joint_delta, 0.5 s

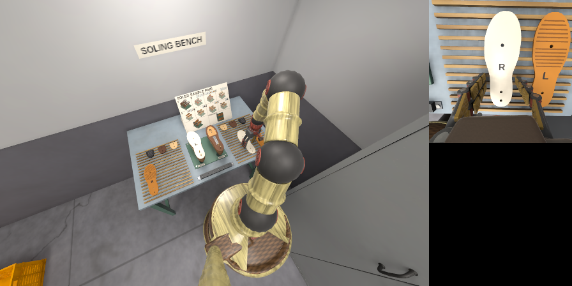R joints 37 26 39 91 1 24 -41, 456 -316 30, 0 1 -100, 6 -100 -1, 71. Torso joints 287. Base. Camera 40 159 957, 48 -22 -85, -41 -91 0

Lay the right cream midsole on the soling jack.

R499509504496487490513500 B500500500
